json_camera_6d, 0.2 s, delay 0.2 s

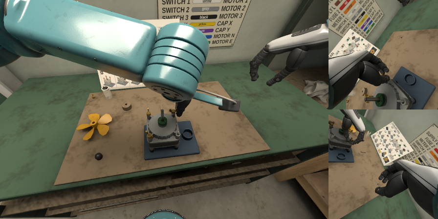R 288 -90 348, 0 67 75, -71 -53 47, 24, tips 15 28 125, 23 66 126, 6 67 126. L 47 2 360, -1 67 75, -19 73 -65, 9, tips 15 -36 124, 24 -58 126, 6 -63 127. Base. Head 0 48. Camera 400, 0 -67 -74
{"right": {"position": [0.288, -0.090, 0.348], "rotation": [-0.705, 0.529, -0.472, -0.709, -0.525, 0.471], "gripper": 0.024, "thumb": [0.015, 0.028, 0.125], "index": [0.023, 0.066, 0.126], "middle": [0.006, 0.067, 0.126]}, "left": {"position": [0.047, 0.002, 0.360], "rotation": [0.982, 0.143, -0.120, -0.186, 0.733, -0.654], "gripper": 0.009, "thumb": [0.015, -0.036, 0.124], "index": [0.024, -0.058, 0.126], "middle": [0.006, -0.063, 0.127]}, "base": [0.000, 0.000, 0.000], "head": [0.000, 0.839]}

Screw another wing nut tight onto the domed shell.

{"right": {"position": [0.288, -0.090, 0.347], "rotation": [-0.705, 0.530, -0.471, -0.709, -0.525, 0.471], "gripper": 0.024, "thumb": [0.015, 0.027, 0.125], "index": [0.023, 0.066, 0.126], "middle": [0.006, 0.067, 0.126]}, "left": {"position": [0.039, 0.010, 0.354], "rotation": [0.797, 0.449, -0.404, -0.604, 0.590, -0.536], "gripper": 0.000, "thumb": [0.015, -0.036, 0.124], "index": [0.024, -0.058, 0.126], "middle": [0.006, -0.052, 0.123]}, "base": [0.000, 0.000, 0.000], "head": [0.001, 0.838]}
